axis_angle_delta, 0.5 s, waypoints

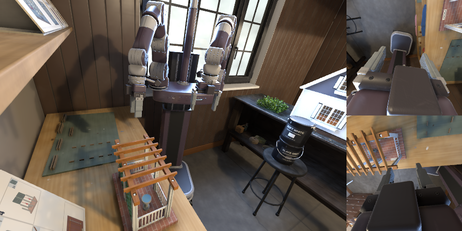R 422 -304 1134, 19 -3 -98, -93 -34 -17, 61. L 413 0 1168, 0 0 -100, 0 -100 0, 94. Base. Camera 1038 -260 1448, -87 17 -46, 14 98 11

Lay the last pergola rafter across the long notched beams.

right position: -1.7 0.3 1.1; rotation: -0.10 -0.99 0.01 3.9; gripper: 7.0
left position: 0.1 0.0 0.0
base: 0.0 0.0 0.0
